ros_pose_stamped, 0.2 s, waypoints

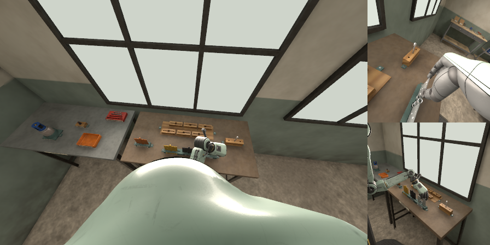R 376 -298 969, 19 -5 -98, -30 -95 -1, 22, tips 19 28 149, 20 85 150, 8 54 76, -13 52 67. Base. Camera 100 -14 1795, 55 -11 -83, -19 -98 0
pose: {position: {x: 0.3760, y: -0.2978, z: 0.9685}, orientation: {x: 0.983, y: -0.154, z: 0.099, w: 0.011}}
gripper: {position: 0.0224}
thumb: {thumb_x: 0.0191, thumb_y: 0.0278, thumb_z: 0.1488}
index: {index_x: 0.0197, index_y: 0.0849, index_z: 0.1497}
middle: {middle_x: 0.0081, middle_y: 0.0537, middle_z: 0.0762}
ring: {ring_x: -0.0134, ring_y: 0.0517, ring_z: 0.0672}
base: {forward: 0.0000, left: 0.0000, turn_left: 0.000}

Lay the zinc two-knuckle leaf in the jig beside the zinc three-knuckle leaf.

pose: {position: {x: 0.3761, y: -0.2980, z: 0.9662}, orientation: {x: 0.983, y: -0.154, z: 0.099, w: 0.011}}
gripper: {position: 0.0071}
thumb: {thumb_x: 0.0196, thumb_y: 0.0350, thumb_z: 0.1476}
index: {index_x: 0.0208, index_y: 0.0785, index_z: 0.1482}
middle: {middle_x: 0.0082, middle_y: 0.0529, middle_z: 0.0768}
ring: {ring_x: -0.0134, ring_y: 0.0510, ring_z: 0.0678}
base: {forward: -0.0002, left: 0.0000, turn_left: 0.000}
